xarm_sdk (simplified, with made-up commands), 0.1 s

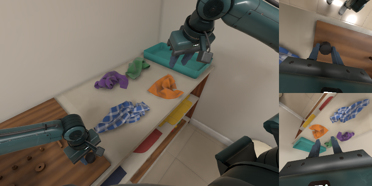R 407 -342 1212, 41 -13 -90, 19 98 -5, 36. L 400 33 885, 0 0 -100, -37 93 0, 38. Base. Camera 104 -39 1432, 67 -34 -66, -46 -89 0
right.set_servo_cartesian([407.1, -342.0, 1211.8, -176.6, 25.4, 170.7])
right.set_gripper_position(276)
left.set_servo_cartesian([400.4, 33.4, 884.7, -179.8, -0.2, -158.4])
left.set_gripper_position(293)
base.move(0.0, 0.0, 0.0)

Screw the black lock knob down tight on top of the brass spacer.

right.set_servo_cartesian([406.9, -341.7, 1212.0, -176.6, 25.4, 170.7])
left.set_servo_cartesian([398.7, 56.1, 923.6, -180.0, -0.9, -151.9])
left.set_gripper_position(0)
base.move(-0.1, 0.2, 0.0)
